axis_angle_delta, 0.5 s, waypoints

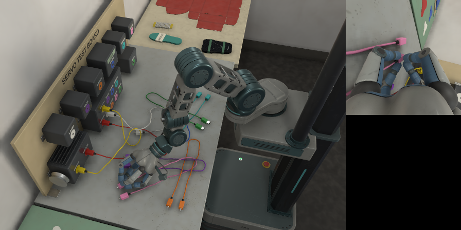R 536 450 848, 59 60 -53, 77 -22 60, 13, tips 0 -21 155, 13 0 151, 0 11 151, -20 0 155. Base. Camera 223 992 1932, 15 -63 -76, -97 -24 1

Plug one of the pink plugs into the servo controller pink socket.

position: -0.1 -0.2 1.8; rotation: 0.00 0.10 -1.00 0.5; gripper: 0.0; thumb: 0.0 1.3 -0.6; index: -1.0 0.0 -0.6; middle: 0.0 -1.0 -0.6; ring: 2.0 0.0 -1.1
base: 0.0 0.0 -0.1
